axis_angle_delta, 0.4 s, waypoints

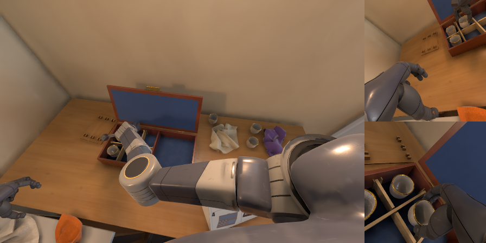R 590 107 849, 0 0 -100, 100 -3 0, 49, tips 15 12 124, 24 77 125, 6 76 125, -10 43 56, -22 42 51. L 346 453 1002, 0 0 -100, -98 20 0, 72, tips 15 -3 124, 24 -90 126, 7 -91 125, -10 -40 66, -21 -39 59. Base. Head -19 53. Camera 103 -21 1553, 57 -20 -80, -32 -95 0

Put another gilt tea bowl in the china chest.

right position: 0.1 0.0 -1.2; rotation: 0.56 -0.83 0.09 0.1; gripper: 3.5; thumb: 0.1 1.6 -0.2; index: -0.1 -0.8 -0.1; middle: 0.0 -0.7 -0.2; ring: 0.1 -0.1 0.1; little: 0.0 0.0 0.0
left position: 0.0 0.0 0.1; gripper: 7.2; thumb: 0.0 -0.1 0.0; index: 0.0 0.1 0.0; middle: 0.0 0.0 0.0; ring: 0.0 0.0 0.0; little: 0.0 0.0 0.0
base: 0.0 0.0 0.0
